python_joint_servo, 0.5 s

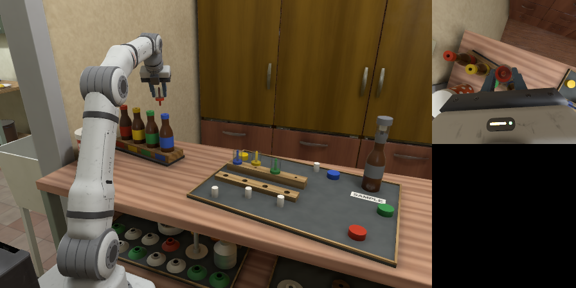R joints -16 23 61 4 70 -9, 684 191 1391, 40 18 -90, 41 -91 0, 35. Torso joints 590. Base. Camera -334 -500 1662, 85 37 -38, 39 -92 -1
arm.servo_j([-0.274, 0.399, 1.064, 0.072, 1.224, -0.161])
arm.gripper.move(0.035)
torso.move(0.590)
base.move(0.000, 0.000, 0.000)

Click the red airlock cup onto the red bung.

arm.servo_j([-0.470, 0.573, 0.743, 0.031, 1.360, -0.055])
arm.gripper.move(0.025)
